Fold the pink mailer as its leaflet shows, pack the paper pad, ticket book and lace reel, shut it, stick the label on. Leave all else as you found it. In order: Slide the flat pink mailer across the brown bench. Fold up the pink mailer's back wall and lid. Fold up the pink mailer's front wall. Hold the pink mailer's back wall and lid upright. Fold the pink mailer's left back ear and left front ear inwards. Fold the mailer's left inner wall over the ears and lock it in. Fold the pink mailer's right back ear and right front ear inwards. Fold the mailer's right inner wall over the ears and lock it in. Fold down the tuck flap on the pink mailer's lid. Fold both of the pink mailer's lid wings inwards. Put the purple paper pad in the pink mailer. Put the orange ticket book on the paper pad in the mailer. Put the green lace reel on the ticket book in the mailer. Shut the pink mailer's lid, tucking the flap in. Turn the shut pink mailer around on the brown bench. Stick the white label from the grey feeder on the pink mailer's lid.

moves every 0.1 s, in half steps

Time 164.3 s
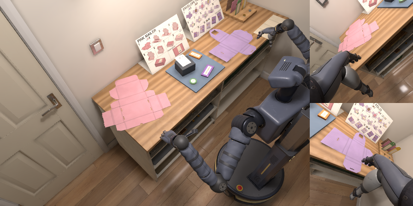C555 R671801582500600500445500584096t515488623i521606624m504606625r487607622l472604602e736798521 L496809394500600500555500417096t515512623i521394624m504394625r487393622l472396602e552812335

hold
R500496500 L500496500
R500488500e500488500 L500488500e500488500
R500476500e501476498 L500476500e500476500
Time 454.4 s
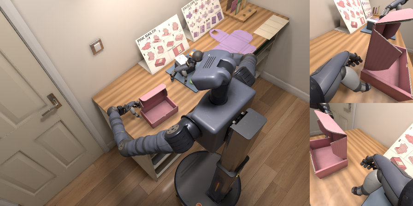C555 R513809510487593465405499532074t515502624i521591625m504591626r488592622l472593608e619767504 L444828463564576491487500401071t515496624i521410625m504410626r487409621l473407608e437776373

R581502559515508493500
R579504558515508493500
R578504559515508493500
R578504559515510493500
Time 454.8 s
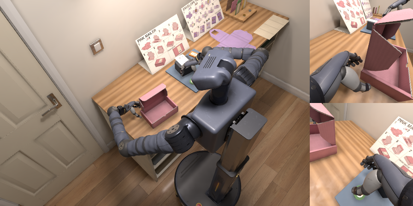C555 R531810524490597476407500538074t515502624i521591625m504591626r488592622l472593608e632756502 L444828463564576491487500401071t515496624i521410625m504410626r487409621l473407608e437776373

R577504561515510493500
R578506559513508492500
R578504559513508492500
R576504558515510493500
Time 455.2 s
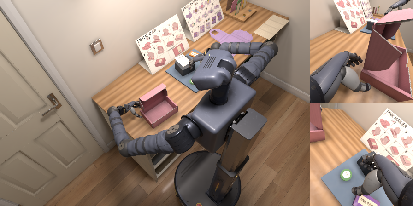C555 R548811537494599487410500544074t515502624i521591625m504591626r488592622l472593608e640743500 L444828463564576491487500401071t515496624i521410625m504410626r487409621l473407608e437776373

R575504560515510493500
R578508559516508491500
R575514557515508493500
R558540543511508495500
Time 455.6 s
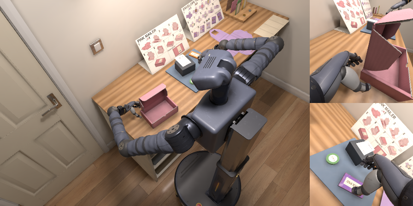C555 R564814550498600498413499550074t515502624i521591625m504591626r488592622l472593608e644732498 L444828463564576491487500401071t515496624i521410625m504410626r487409621l473407608e437776373

R537562528506504495500
R516548511502502497500
R505516503
R500500500
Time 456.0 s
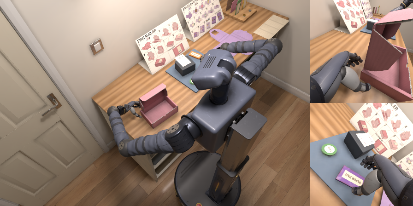C555 R567822553500600499414500551074t515502624i521591625m504591626r488592622l472593608e643736498 L444828464564576491487500401071t515496624i521410625m504410626r487409621l473407608e437776373

hold
R500506500
R503538500
R506572499500498500500t500505500i500495500m500496500r500497500l500496501
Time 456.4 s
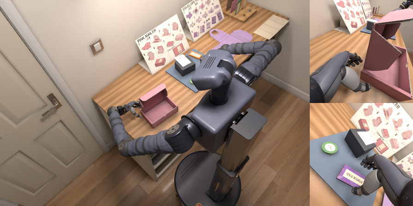C555 R568827552500600500414500551074t515502624i521591625m504591626r488592622l472593608e643738498 L444828463564576491487500401071t515496624i521410625m504410626r487409621l473407608e437776373

R503568500t500506500i500494500m500495500r500496500
R502544501t500506500i500494500m500495500r500496500l500495501
R500518500t499505500i500494500m500495500r500496500l500494500
Rt499505500i500494500m500495500r500496500l500494500
